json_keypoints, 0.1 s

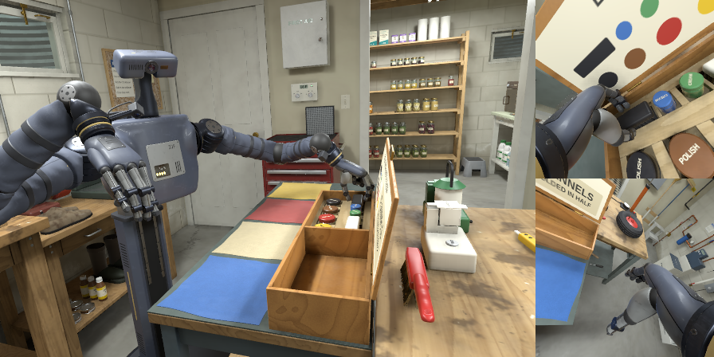R 469 -317 247, 0 0 -100, 100 0 0, 96, tips 15 -12 123, 21 106 124, 4 106 125, -13 107 122, -28 104 102. L 584 412 71, 9 4 -100, -92 -37 -10, 41, tips 14 -18 124, 24 -74 125, 6 -74 125, -10 -42 57, -22 -42 52. Base. Camera 1039 -618 432, -61 75 -25, 78 62 -7
{"right": {"points": [468.8, -317.7, 367.3, 410.6, -317.2, 247.4, 526.6, -317.6, 247.3], "thumb": [14.9, -12.0, 123.1], "index": [21.1, 105.6, 124.2], "middle": [3.9, 106.3, 125.3], "ring": [-12.6, 106.7, 121.6], "little": [-28.2, 104.3, 102.2]}, "left": {"points": [573.6, 407.7, 190.0, 556.3, 400.9, 67.6, 612.2, 423.5, 73.5], "thumb": [14.3, -18.4, 124.5], "index": [24.2, -73.8, 125.2], "middle": [6.1, -74.2, 125.3], "ring": [-10.1, -42.1, 57.1], "little": [-22.1, -41.5, 52.0]}, "base": [0.0, 0.0, 0.000]}

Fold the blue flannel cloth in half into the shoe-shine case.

{"right": {"points": [468.8, -317.8, 367.3, 410.6, -317.3, 247.4, 526.6, -317.7, 247.2]}, "left": {"points": [573.8, 407.7, 201.8, 556.3, 400.9, 79.5, 612.5, 423.5, 85.3], "thumb": [15.3, -18.4, 124.5], "index": [24.2, -73.9, 125.1], "middle": [5.7, -74.3, 125.3], "ring": [-10.1, -42.1, 59.1], "little": [-22.1, -41.5, 54.0]}, "base": [0.0, 0.1, 0.000]}
